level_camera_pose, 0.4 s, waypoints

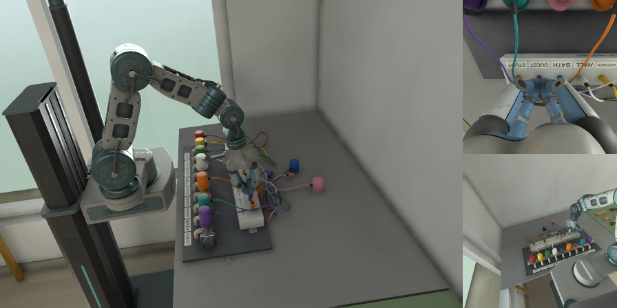R -17 691 935, 12 99 1, 62 -8 78, 0, tips 0 -9 160, 10 0 161, 0 10 159, -11 0 159. Base. Camera 782, -5 52 85, 100 10 0
R496673484512599501562492578000t500500500i500500500m500500500r500500500 B500500500

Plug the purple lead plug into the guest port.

R496672484511599501563493577047t500476498i525500497m500526498r475500499
